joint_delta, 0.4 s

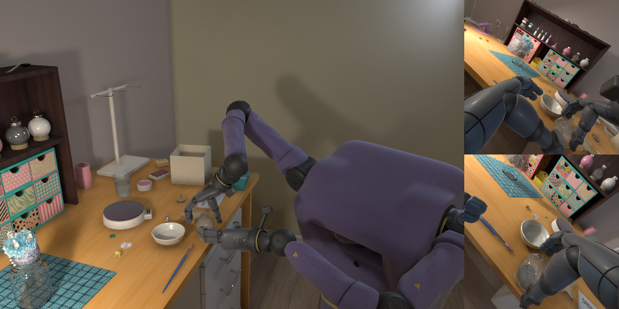R joints 10 126 22 134 82 -80 110, 524 -369 65, 0 1 -100, 64 -76 -1, 78, tips 17 -7 106, 26 87 107, 7 87 107. L joints 97 -1 -76 91 35 -33 118, 557 -257 94, -28 -92 -26, -96 29 0, 83, tips 17 11 104, 26 -92 107, 7 -92 107. Torso joints 57. Camera 1178 470 682, -63 -69 -36, -74 67 0

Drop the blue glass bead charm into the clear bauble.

R605450484432544461331501t500500500i500500500m500501500 L500499500499501500500500
